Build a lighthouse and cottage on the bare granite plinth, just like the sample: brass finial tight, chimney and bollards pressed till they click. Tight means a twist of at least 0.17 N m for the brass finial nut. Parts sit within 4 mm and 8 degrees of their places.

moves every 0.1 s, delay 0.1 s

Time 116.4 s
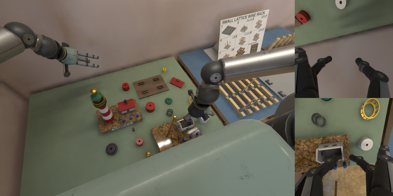C557 R558657320508600503593491534029t500476645i523593637m500523647r477595635e617552316 L411625389506582557400504504062t500540645i523402633m500461647r477404635e382551278 E479557

R498491523500523500500t500499500i500506494r500504497
R499495531500531500500i500504496m500501500
R498497534500534500500i500502498
R498498534500535501500
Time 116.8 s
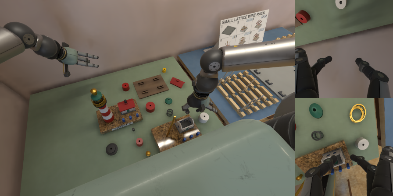C557 R558653331509600500600491497033t500473645i523598633m500524647r477602630e615550318 L411625389506582557400504504062t500540645i523402633m500461647r477404635e382551278 E479557

R499499534500536501500i500505496e489496510 Le502501503
R499499532500536500500
R499499531501535500500
R499499531501535500500
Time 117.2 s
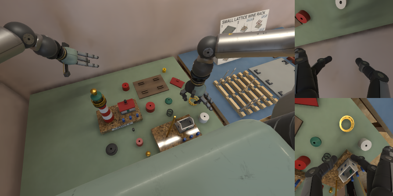C557 R557653346507600495584491446034t500473645i523600631m500525647r477602629e611549322 L411625389506582557400504504062t500540645i523402633m500461647r477404635e382551278 E479557

R500500530500535500500i500502498
R499500530500535500500
R499501530501536500500
R499502532501536500500i500502498
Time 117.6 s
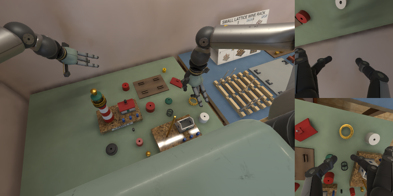C557 R557653360504600492545491411034t500473645i523601631m500525647r477602629e607550326 L411625389506582557400504504062t500540645i523402633m500461647r477404635e382551278 E479557

R499505533501535500500i500503497e482502514
R496508537501535500500
R494514542501535500500
R493520545501534500500
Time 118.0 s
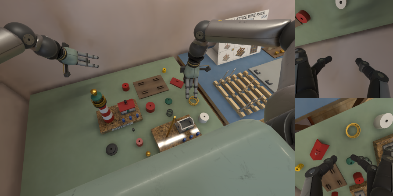C557 R556657376499600492493492401034t500473645i523601631m500525647r477602629e598554332 L411626389505582557400504504062t500540645i523402633m500461647r477404635e382551278 E479557

R493521544501532500500
R493518538501527500500
R495512525501519499500
R497506514501511500500
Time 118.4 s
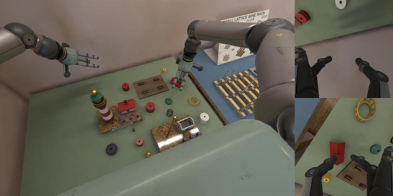C557 R554666394496600493451492413034t500473645i523601631m500525647r477602629e583561338 L411626388506582557400504504062t500540645i523402633m500461647r477404635e382551278 E479557

R499502506501505500500
R500500502501502500500
hold
hold
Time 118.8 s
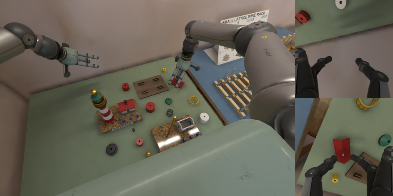C557 R554667398496600494445493417034t500473645i523601631m500525647r477602629e580562339 L411626389506582557400504504062t500540645i523402633m500461647r477404635e382551278 E479557

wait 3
R500498498
hold
hold
R500499498t500501500i500502498m500499500
R499503498m500498500
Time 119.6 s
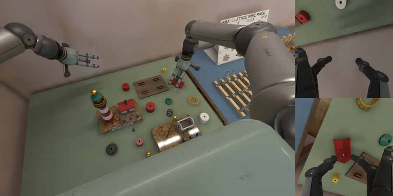C557 R554667398496600495445493417034t500473645i523601631m500525647r477602629e581562339 L411626389506582557400504504062t500540645i523402633m500461647r477404635e382551278 E479557

R499508498t500507498i500501499m500490497r500498502
R498514498500500499500t500502500i500502498m500499500r500500499
R498517498t500505499m500493498r500499501
R499514498t500500501i500504496m500503501r500500499
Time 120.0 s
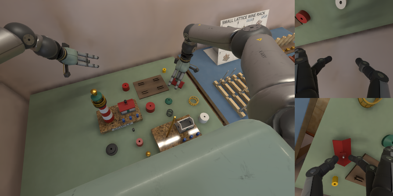C557 R553673398497600494445493417026t500477644i523599632m500520646r477601631e577566339 L411626389506582557400504504062t500540645i523402633m500461647r477404635e382551278 E479557

R500509498i500504496r500503497
hold
Rt500499500i500503498r500503498
hold
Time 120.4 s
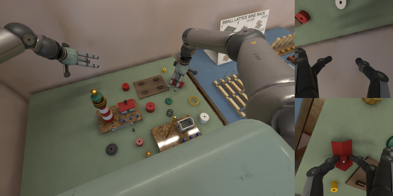C557 R553676397497600494445494417027t500477645i523600632m500522646r477600631e576567339 L411626389506582557400504504062t500540645i523402633m500461647r477404635e382551278 E479557

Ri500504497r500503497
Rt500502500i500502498m500499500r500501499
Rt500505500m500496500r500501499
hold
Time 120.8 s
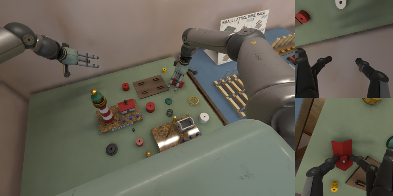C557 R553676398497600494445494417026t500478645i523602630m500521646r477602629e576567339 L411626389506582557400504504062t500540645i523402633m500461647r477404635e382551278 E479557

Rt500505500m500496500
Rt500505500m500496500
Rt500505500m500496500
Rt500505500m500496500
Rt500501500m500499500
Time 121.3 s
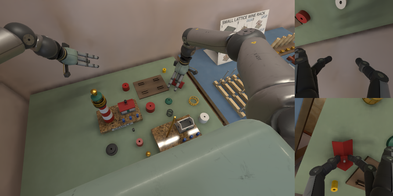C557 R553676398497600495445494417015t500484645i523600631m500517647r477603629e576567339 L411626389506582557400504504062t500540645i523402633m500461647r477404635e382551278 E479557

Rt500508496i500501499m500488495r500497502
Rt500515493i500498502m500476489r500494505
Rt500520490i500494505m500470484r500494505
R500493498i500493506r500494505
R500485497t500520491i500493505m500470485r500494505
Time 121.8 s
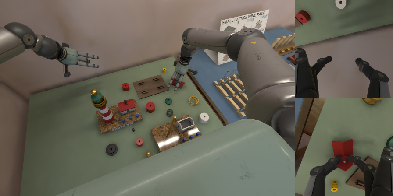C557 R553675397497600494445494417012t500485644i523596635m500515646r477597634e577567339 L411626389506582557400504504062t500540645i523402633m500461647r477404635e382551278 E479557

R499479488501498500500i500494504r500493505
R499477476500495500500i500496503r500493504
R500476461500491500500i500494504r500493504
R500475450500489500500m500470484r500493504e540482484
